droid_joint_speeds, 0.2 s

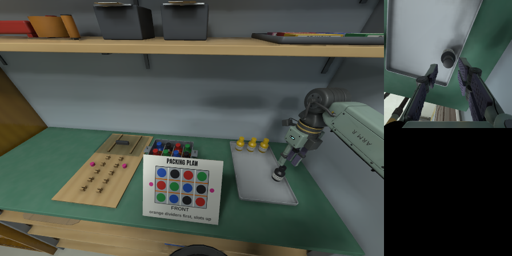R joints 89 105 -78 96 -74 100 -9, 618 -318 123, 0 0 -100, 32 -95 0, 38. Torso joints 603. Base. Camera 243 9 527, 80 9 -60, 11 -99 0

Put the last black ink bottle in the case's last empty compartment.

[0.00, -0.08, -0.09, 0.06, -0.09, -0.09, 0.02, 0.68, 0.000, 0.000, 0.000, 0.00]
